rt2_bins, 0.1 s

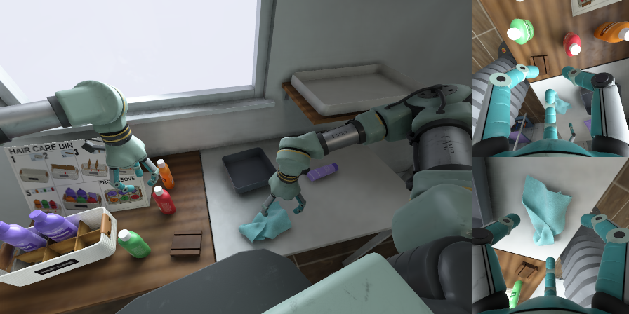R 356 -298 147, -1 0 -100, -95 30 1, 101, tips 0 -58 147, 50 29 146, -50 29 147. L 511 86 284, -4 3 -100, 100 2 -4, 42, tips 0 29 146, 25 -14 146, -25 -15 147. Base. Head -23 46. Camera 101 -33 723, 64 -27 -72, -39 -92 0

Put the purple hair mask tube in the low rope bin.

0 120 114 136 122 127 130 93 128 132 128 122 124 128 134 125 128 128 128 128 128 128 128 179 128 128 128 128 128 128 128 128 128 128 128 128 128 128
